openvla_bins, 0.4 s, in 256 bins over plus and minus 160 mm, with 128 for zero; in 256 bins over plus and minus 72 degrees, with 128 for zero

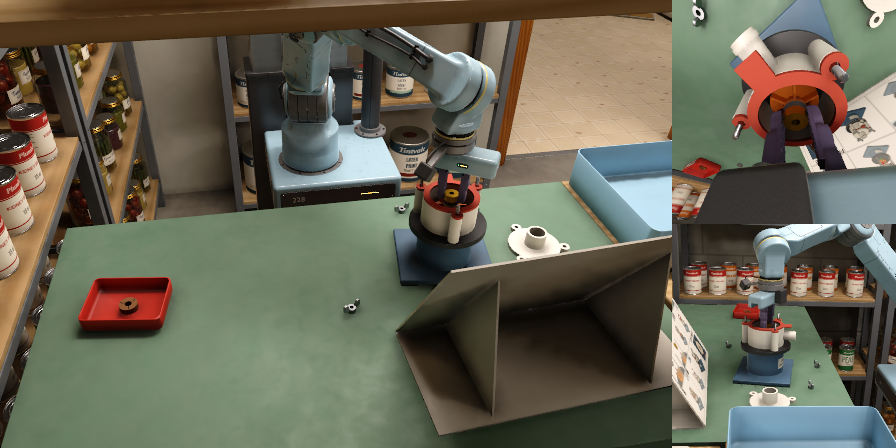R 187 -56 1021, -2 80 60, 92 24 -30, 23. Base. Camera 721, 1 -79 -61

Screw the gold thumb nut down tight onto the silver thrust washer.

131 126 131 127 174 162 1 128 128 128
